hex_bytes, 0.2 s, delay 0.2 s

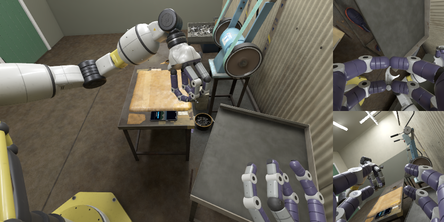R 263 456 191, -4 -29 96, 85 49 18, 75, tips 29 -51 234, 29 50 234, -29 50 234, -29 -50 234. L 91 507 534, 27 75 -60, 50 -64 -58, 0, tips 29 13 210, 29 -10 210, -29 -17 211, -29 18 210. Camera 1209, -5 73 68, 100 6 0

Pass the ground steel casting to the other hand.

7F27F98107F787D8A8A058008008008008008008008008008008008007A09D49307567D9660FF5800800800800800800800800800800800800
